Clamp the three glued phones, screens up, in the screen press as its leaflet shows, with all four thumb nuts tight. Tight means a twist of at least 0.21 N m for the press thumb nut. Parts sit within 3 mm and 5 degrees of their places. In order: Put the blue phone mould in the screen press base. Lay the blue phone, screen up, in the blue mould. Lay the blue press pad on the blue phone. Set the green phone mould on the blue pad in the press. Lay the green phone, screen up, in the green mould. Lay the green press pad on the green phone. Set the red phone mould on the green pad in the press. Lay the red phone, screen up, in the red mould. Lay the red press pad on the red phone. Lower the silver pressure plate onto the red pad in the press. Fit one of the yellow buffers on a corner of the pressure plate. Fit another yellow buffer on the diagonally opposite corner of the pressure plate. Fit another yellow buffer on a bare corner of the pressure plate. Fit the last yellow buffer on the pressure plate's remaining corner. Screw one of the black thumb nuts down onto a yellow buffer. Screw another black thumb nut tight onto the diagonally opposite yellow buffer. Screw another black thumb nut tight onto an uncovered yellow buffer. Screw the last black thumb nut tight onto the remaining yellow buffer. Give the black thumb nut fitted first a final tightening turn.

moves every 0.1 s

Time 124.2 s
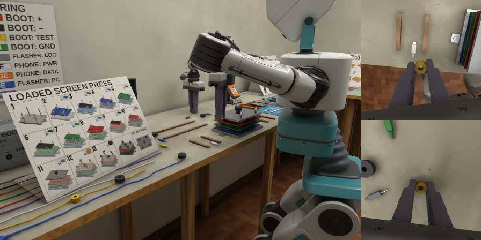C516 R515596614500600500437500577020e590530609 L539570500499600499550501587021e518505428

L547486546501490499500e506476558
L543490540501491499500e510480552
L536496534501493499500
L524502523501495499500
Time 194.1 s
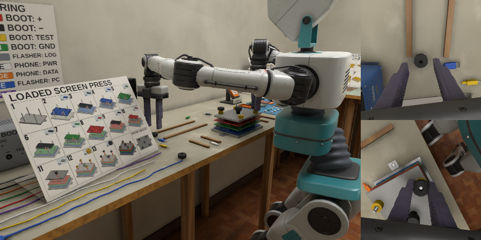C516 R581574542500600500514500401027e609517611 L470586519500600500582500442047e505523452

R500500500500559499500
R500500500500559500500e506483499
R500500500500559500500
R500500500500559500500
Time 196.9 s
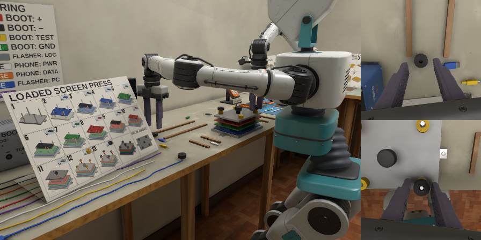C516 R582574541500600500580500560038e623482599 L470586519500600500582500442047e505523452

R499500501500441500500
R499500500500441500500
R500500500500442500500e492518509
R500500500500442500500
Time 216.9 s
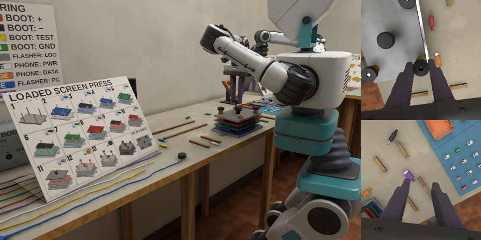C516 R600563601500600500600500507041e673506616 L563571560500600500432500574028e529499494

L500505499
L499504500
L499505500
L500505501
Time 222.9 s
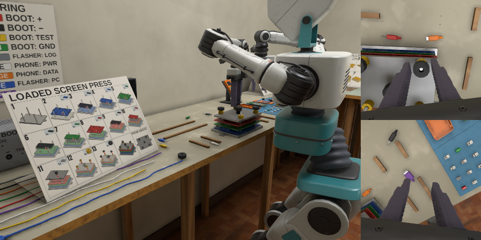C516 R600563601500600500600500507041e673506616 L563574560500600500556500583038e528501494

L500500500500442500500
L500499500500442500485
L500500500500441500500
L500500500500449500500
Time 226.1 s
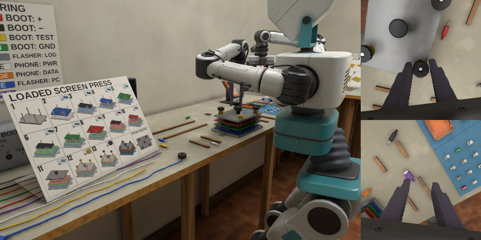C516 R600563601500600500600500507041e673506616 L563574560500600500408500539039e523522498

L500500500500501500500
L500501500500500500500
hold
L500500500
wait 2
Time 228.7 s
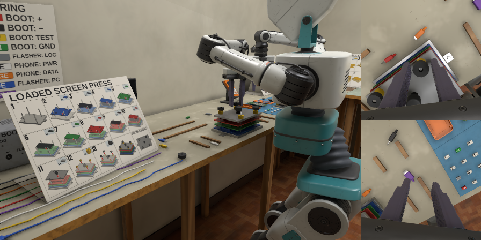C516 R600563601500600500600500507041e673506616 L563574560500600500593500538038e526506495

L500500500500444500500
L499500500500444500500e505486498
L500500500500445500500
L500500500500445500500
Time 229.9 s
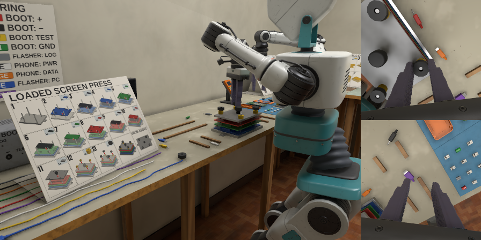C516 R600563601500600500600500507041e673506616 L563574560500600500479500598027e529497494

L499500500500559500500
L499500500500559500500
L499500500500559500500
L499500500500559500500
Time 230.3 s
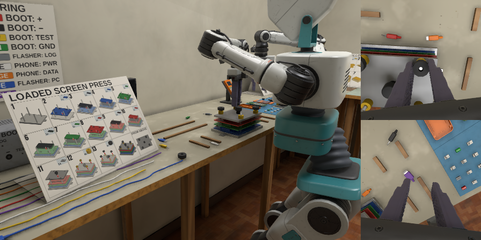C516 R600563601500600500600500507041e673506616 L563574560500600500564500577027e527504495

L499501500500559500500
L499501500500559500500
L499501500500559500500
L499501500500559500500
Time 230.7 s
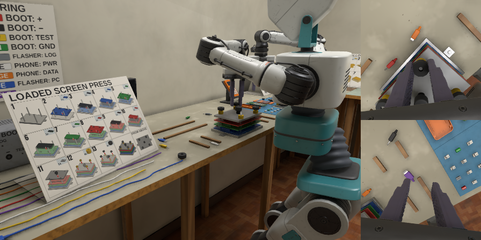C516 R600563601500600500600500507041e673506616 L563574560500600500600500509027e525509496

L499501500500559500500
L499501500500558500500
L499501500500558500500
L499501500500559500500
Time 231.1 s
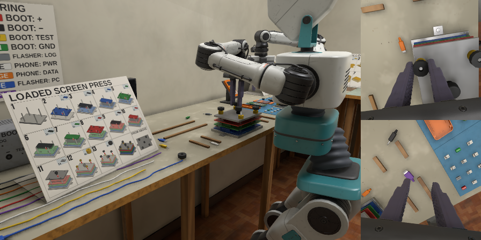C516 R600563601500600500600500507041e673506616 L563574560500600500570500428027e524513496

L499501500500559500500
L499501500500559500500
L499501500500559500500
L499500500500559501500
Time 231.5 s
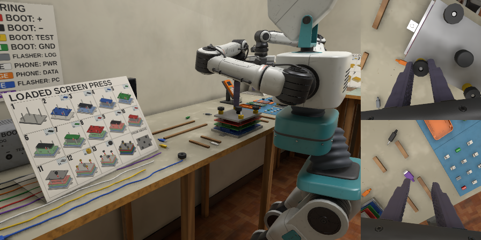C516 R600563601500600500600500507041e673506616 L563574560500600500476500403027e523517497

L499500500500559501500
L499500500500559500500
L499500501500559500500
L499500501500559501514
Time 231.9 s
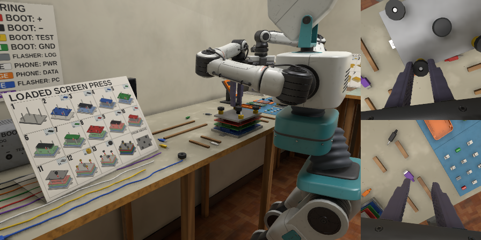C516 R600563601500600500600500507041e673506616 L563574560500600500415500448027e523520498

L499500501500559501511
L500500500500551500500
L500500500500509500500
L500500500500465500500
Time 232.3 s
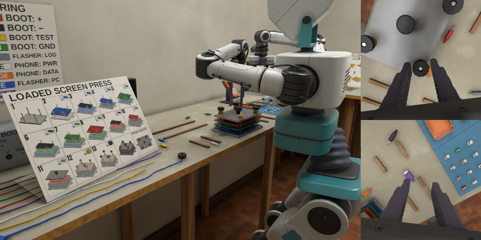C516 R600563601500600500600500507041e673506616 L563574560500600500401500514038e523521498

L500500500500445500500
L500500500500441500500e501491499
L500500500500441500500
L500500500500441500500
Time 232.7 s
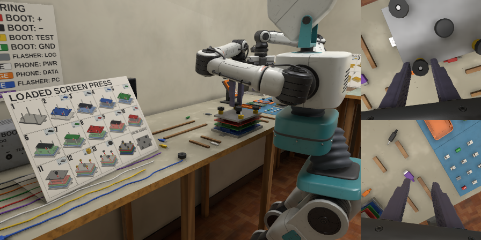C516 R600563601500600500600500507041e673506616 L563574560500600500425500434038e524518498

L500500500500441500500
L500499500500441500500
L500500500500441500500
L500501500500441500500
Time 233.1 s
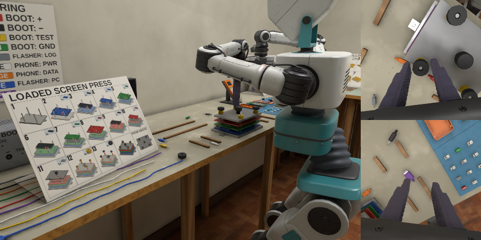C516 R600563601500600500600500507041e673506616 L563574560500600499494499400038e524515497

L500500500501441500500
L500500500501441500500
L500500500500442500500
L500500500500442500500
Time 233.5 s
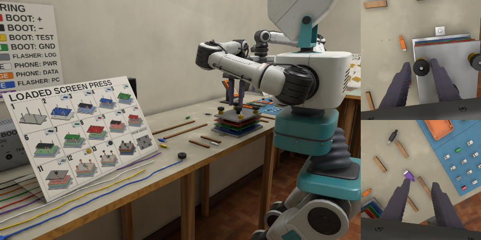C516 R600563601500600500600500507041e673506616 L563574560500600500581500441038e524512496

L500500500500441500500e503488498
L500500500501441500500
L501500500500441500500
L501500499500441500500
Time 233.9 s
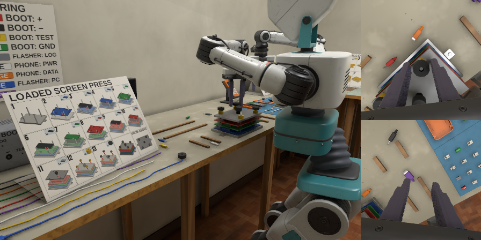C516 R600563601500600500600500507041e673506616 L563574560500600500599500516038e525507495

L500500500500441500500
L499500500500441500500
L500500500500441500500
L500500500500442500500
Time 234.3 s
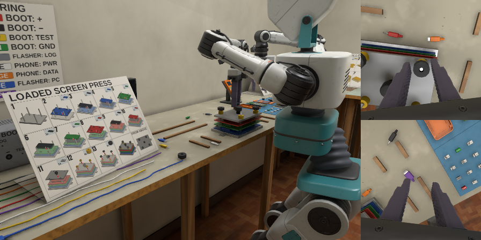C516 R600563601500600500600500507041e673506616 L563574560500600500539500592038e527502494

L500500500500442500500
L500500500500441500485
L500500500500441500500e510482498
L500500501500445500500
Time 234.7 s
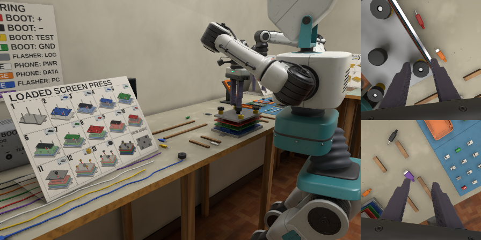C516 R600563601500600500600500507041e673506616 L563574560500600500463500593038e530496493

L500499501500466500500
hold
hold
L499500501500500500495
hold
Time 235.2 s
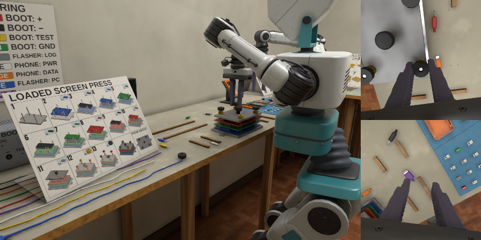C516 R600563601500600500600500507041e673506616 L563574560500600500428500570027e532493493

hold
L499499501500525500500
L500499501500550500500
L500499500500559500500
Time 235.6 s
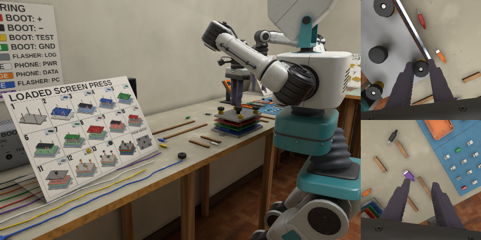C516 R600563601500600500600500507041e673506616 L563574560500600500469500595027e530496494

L500499500500559500500
L500499500500559500500
L500499500500559500500
L500499500500559499500
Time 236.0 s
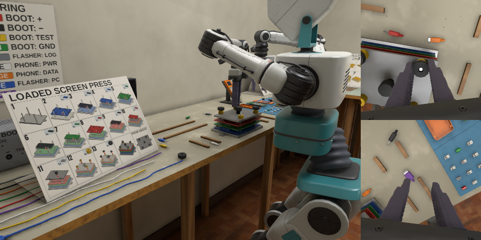C516 R600563601500600500600500507041e673506616 L563574560500600500555500584027e527502495

L500499500500559499500
L500500500500559500500
L500500500500559500500
L500500499500559500500
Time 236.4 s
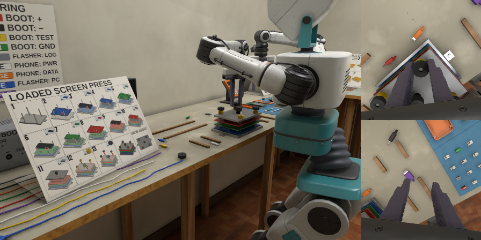C516 R600563601500600500600500507041e673506616 L563574560500600500598500520027e525508496

L500500499500559500500
L500500499500559500500
L499500499500559500500
L499500499499559500500
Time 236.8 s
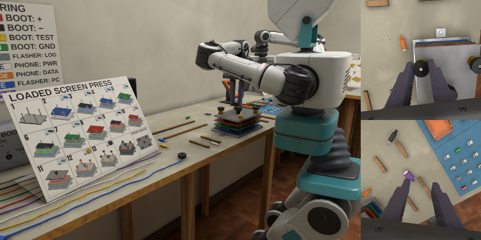C516 R600563601500600500600500507041e673506616 L563575560500600500569500428027e524513496

L498500499499559500500
L498500500500559500500
L498500500500558500500
L498500500500558500500
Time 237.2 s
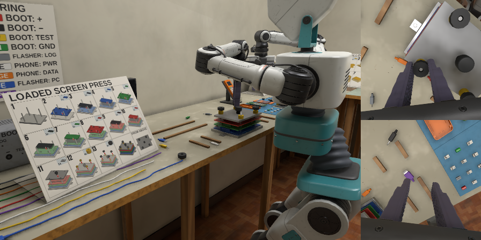C516 R600563601500600500600500507041e673506616 L564575560500600500487500401027e523517497

L498500500500559501500
L498500500500559501500
L499500500500559501500
L499500501500559500500
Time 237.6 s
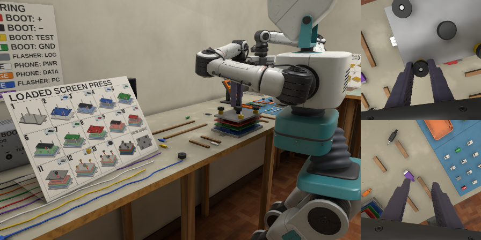C516 R600563601500600500600500507041e673506616 L564575560500600500421500439027e523520498

L499501501500559500515
L500500501500559501511
L500500501500551501500
L500500501500509500500
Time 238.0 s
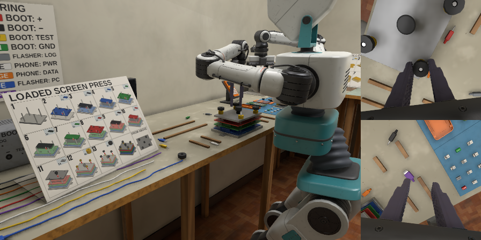C516 R600563601500600500600500507041e673506616 L563575560500600500402500520039e524522498

L500500501500465500500
L500500500500445500500
L499500500500441500500
L499500500500441500500
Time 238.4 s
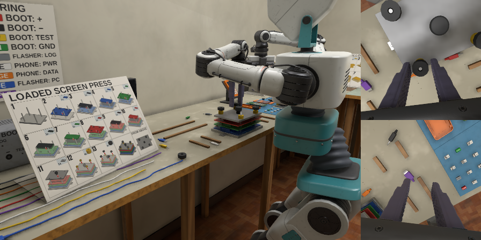C516 R600563601500600500600500507041e673506616 L563575560500600500418499443038e524520498

L500500500501442500500e499490496
L501500500500442500500
L501499500500441500500
L500500500500441500500
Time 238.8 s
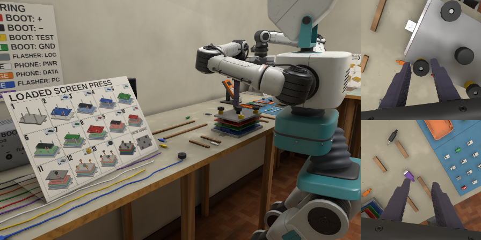C516 R600563601500600500600500507041e673506616 L563574560500600500493500400038e524516497

L500500499500442500500
L500499500500442500500
L500500500500441500500
L500500500501441500500
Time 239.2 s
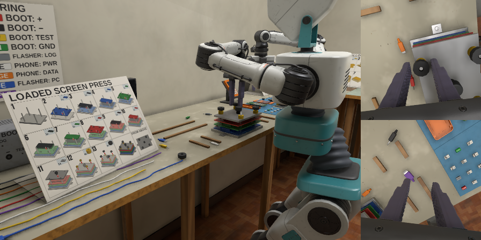C516 R600563601500600500600500507041e673506616 L563574560500600499573500432038e524513497

L500500500501442500500
L500500500500442500500
L500500501500441500500
L500500500500441500500
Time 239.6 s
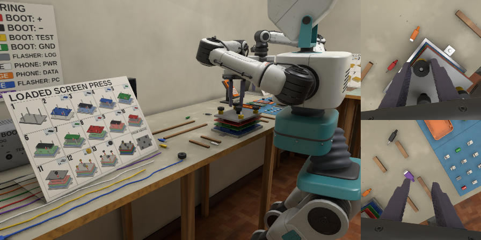C516 R600563601500600500600500507041e673506616 L563575560500600500600500503038e525509496

L500499500500442500500
L500499500500442500500
L500499500500442500500
L500500500500441500500e505485497
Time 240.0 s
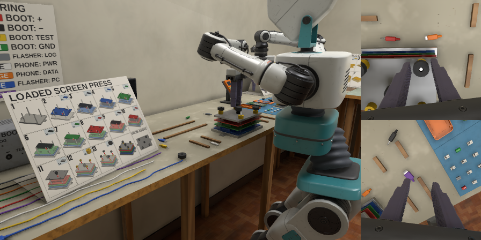C516 R600563601500600500600500507041e673506616 L563574560500600500552500586038e526505495

L500500500500441500500
L500500500500442500500
L500500500500442501481
L500499500500442501500
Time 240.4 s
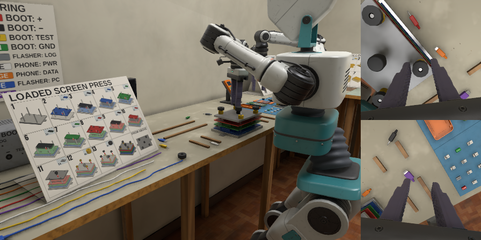C516 R600563601500600500600500507041e673506616 L563574560499600500466500594038e529498494

L500499499500446500500
L499500499500466499500
L500500500500488500500
L499500501500498500500
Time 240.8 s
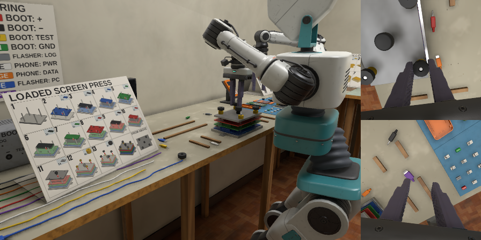C516 R600563601500600500600500507041e673506616 L563574560500600500431500572028e531494493

hold
hold
hold
L499500501500525500500
L499501501500550500500
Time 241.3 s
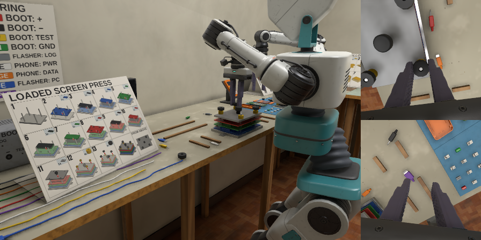C516 R600563601500600500600500507041e673506616 L563574560500600500442500582027e531496493

L499501500500558500500
L499501500500559500500
L499501500500559500500
L499501500500559500500
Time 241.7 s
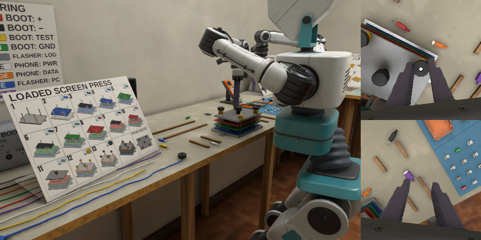C516 R600563601500600500600500507041e673506616 L563574560500600500527500596027e527502494

L499501500500559500500
L499501500500559500500
L499501500500559500500
L499501500500559500500
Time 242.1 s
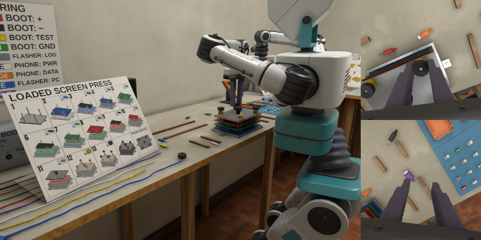C516 R600563601500600500600500507041e673506616 L563574560500600500592500539027e525507495

L499501500500559500500
L499501500500560500500
L499501500499560500500
L499501500499559500500
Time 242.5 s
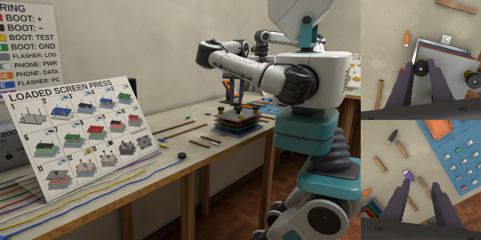C516 R600563601500600500600500507041e673506616 L563574560500600500588500452027e524512496

L498501500500559500500
L498501500500559500500
L498501500500559500500
L499501500500560500500
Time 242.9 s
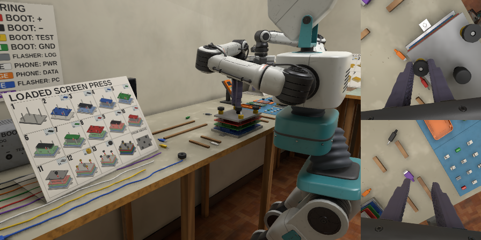C516 R600563601500600500600500507041e673506616 L564574560500600500518500402027e524516497

L498501501500560500500
L498501501500557500500
L498501501500543501500
L499501501500528501500
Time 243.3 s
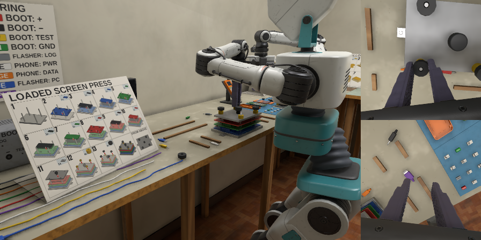C516 R600563601500600500600500507041e673506616 L564574560500600500442500418027e523519498

L499501501500521501500
L499501501500520500500
L500500500500499500500
hold
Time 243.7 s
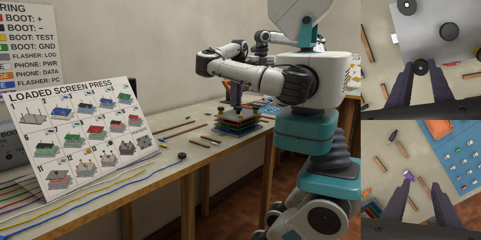C516 R600563601500600500600500507041e673506616 L563574560500600500426500433028e523519498

hold
hold
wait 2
L500500499500505500500
L501500499500511500500
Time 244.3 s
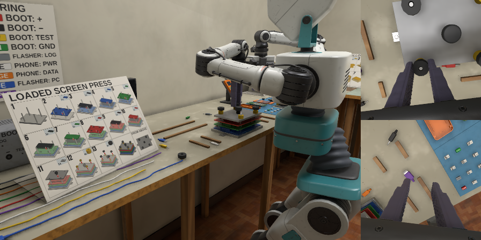C516 R600563601500600500600500507041e673506616 L563574560500600500429500430028e523519498

L500500499500514500500
L500500500500497500500
hold
hold
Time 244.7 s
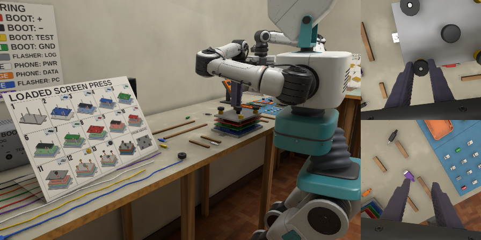C516 R600563601500600500600500507041e673506616 L563574560500600500429500430027e523519498

hold
hold
L500500500500507500500
L499500500500513500500
L500500500500515500500
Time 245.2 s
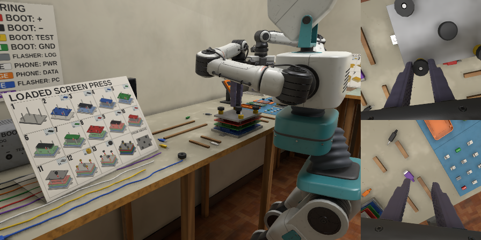C516 R600563601500600500600500507041e673506616 L563574560500600500423500436028e523520498

L500500500500513500515
L500500500500508500512
hold
hold
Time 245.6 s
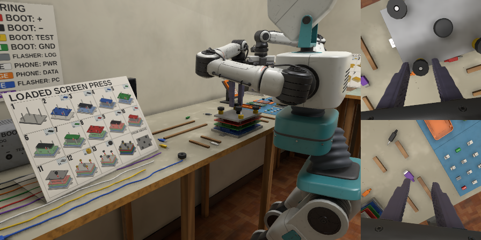C516 R600563601500600500600500507041e673506616 L563574560500600500416500445041e523520498

L500499500500501500504
L499489500500500500500
L497479497500497500500e500481494
L490478485500485500500e493475483
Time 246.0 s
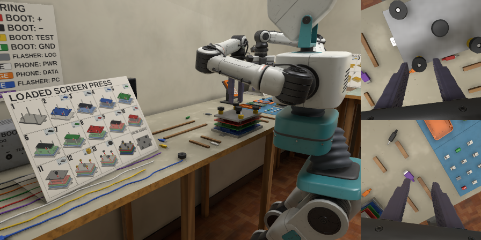C516 R600563601500600500600500507041e673506616 L563570560500600500417500444046e524516497

L481483472500472500500e484481471
L474491461500463500500
L470499455500458500500
L470502454499456500500
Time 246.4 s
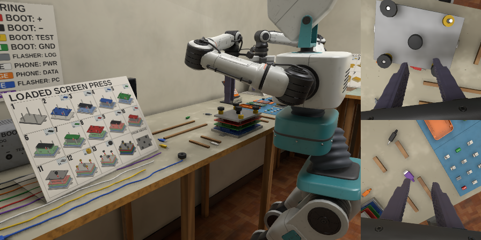C516 R600563601500600500600500507041e673506616 L551565542499600501464501407046e514511480

L471502455499456499500
L471503455499456499500
L471505453499455500500e489499444
L471506453499455500500e494499444
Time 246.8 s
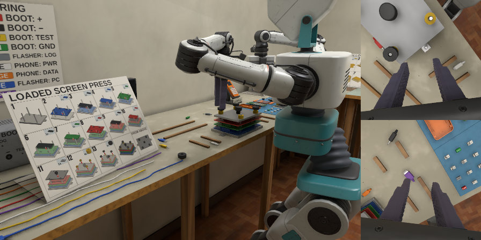C516 R600563601500600500600500507041e673506616 L538567522500600501531501405046e508511456

L472508453499456500500
L472511454499456500500
L472512456499456500500
L471511455499456500500
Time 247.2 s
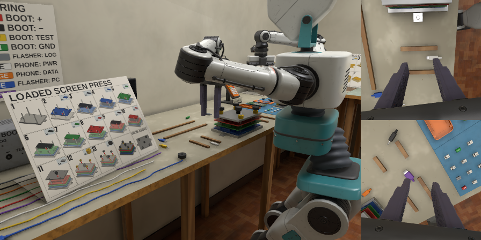C516 R600563601500600500600500507041e673506616 L526572502500600501584500445046e508514432

L470511454499456500500
L469511455500456500500
L468510457500456500500
L469509457499457500500
